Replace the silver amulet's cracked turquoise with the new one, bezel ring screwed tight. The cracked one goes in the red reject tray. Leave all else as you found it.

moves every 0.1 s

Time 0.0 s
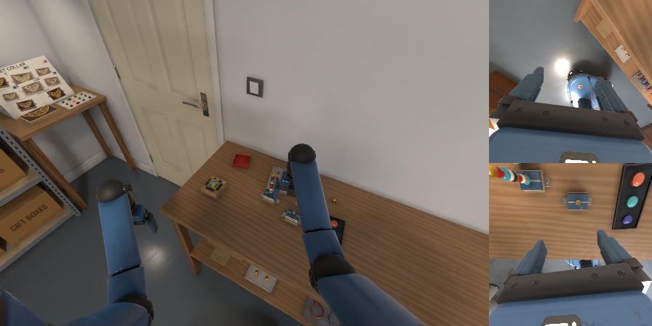C546 R543674370499600502595502467094e550636292 L409687349501600504600499504094e436653276

hold
R502500494501500500500
R505500485504499499500
R509500474507498498500
R513500465510498498500
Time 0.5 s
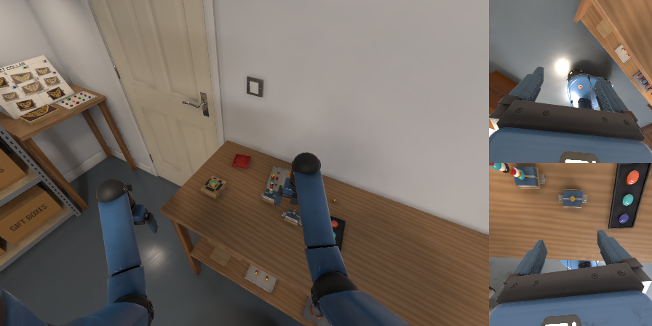C546 R546674362501599510595503469094e551643284 L409687349501600504600498504094e436653276

R515502460512498497500
R515503458513497497500
R515505458513497496500
R516507459513498495500
R515508461512499495500
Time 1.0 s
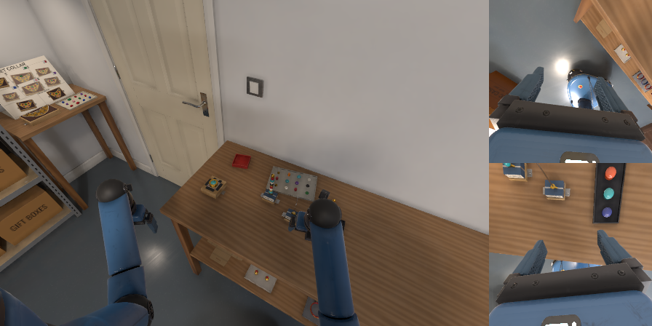C546 R554677340507594535597503474094e554657252 L409687349501600504600498504094e436653276

R515508462511499495500
R512507467509499496500
R509506475506500497500
R505504486503501498500
R502502495
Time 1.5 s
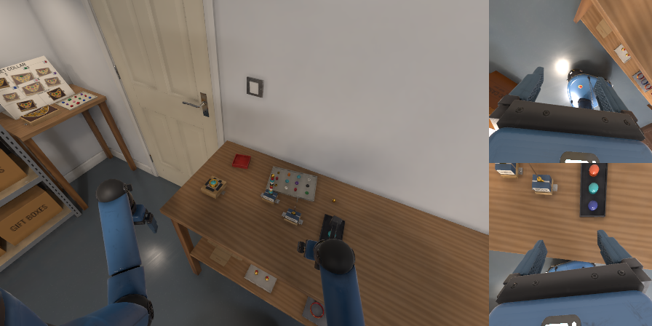C545 R559679327512588546597500475094e556659227 L409687349501600505600498504094e436653276

R501501500500500500500
hold
R500500500
L500499499 B502502500
B505508500
